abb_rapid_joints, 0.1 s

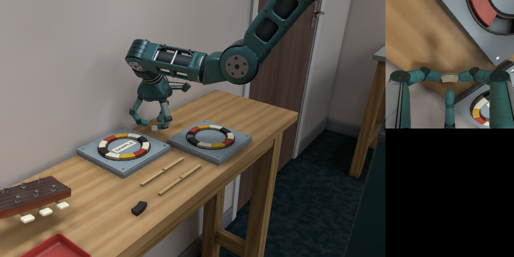R joints -11 24 69 -40 -94 -91, 520 12 19, 0 0 -100, -17 99 0, 38, tips 0 -27 137, 23 13 136, -23 14 136. Torso joints 771. Base. Camera -85 801 508, 46 -77 -45, -85 -53 3
MoveAbsJ [-10.8,24.4,69.1,-40.2,-93.6,-91.4], vmax, fine, tool0;
g_MoveTo 37.7;
Set_thumb [0.0,-27.4,136.7];
Set_index [23.3,13.4,136.0];
Set_middle [-23.5,13.6,136.1];
Set_torso [771.1];
Set_base [0.0,0.0,0.0];

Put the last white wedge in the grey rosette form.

MoveAbsJ [-10.8,24.3,67.9,-40.1,-92.4,-90.4], vmax, fine, tool0;
g_MoveTo 37.4;
Set_index [23.6,13.1,136.0];
Set_middle [-22.9,13.3,135.9];
Set_base [0.1,0.0,0.0];
